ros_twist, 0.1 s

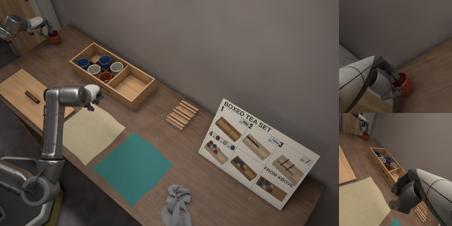R 600 -369 223, 0 0 -100, 82 58 0, 21, tips 16 32 134, 25 69 135, 7 69 135, -11 43 71. L 719 330 89, 20 7 -98, -92 -33 -21, 20, tips 16 -32 134, 26 -69 136, 7 -69 135, -11 -44 71. Base. Camera 342 -1182 1300, 36 43 -83, 75 -66 -2

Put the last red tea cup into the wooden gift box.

right_twist: {linear: {x: 0.000, y: 0.000, z: 0.000}, angular: {x: 0.00, y: 0.00, z: 0.00}}
right_gripper: {position: 0.021}
right_thumb: {thumb_x: 0.000, thumb_y: 0.000, thumb_z: 0.000}
right_index: {index_x: 0.000, index_y: 0.000, index_z: 0.000}
right_middle: {middle_x: 0.000, middle_y: 0.000, middle_z: 0.000}
right_ring: {ring_x: 0.000, ring_y: 0.000, ring_z: 0.000}
left_twist: {linear: {x: 0.000, y: 0.000, z: 0.000}, angular: {x: 0.00, y: 0.00, z: 0.00}}
left_gripper: {position: 0.020}
left_thumb: {thumb_x: 0.000, thumb_y: 0.000, thumb_z: 0.000}
left_index: {index_x: 0.000, index_y: 0.000, index_z: 0.000}
left_middle: {middle_x: 0.000, middle_y: 0.000, middle_z: 0.000}
left_ring: {ring_x: 0.000, ring_y: 0.000, ring_z: 0.000}
cmd_vel: {linear: {x: 0.000, y: 0.000}, angular: {z: 0.00}}
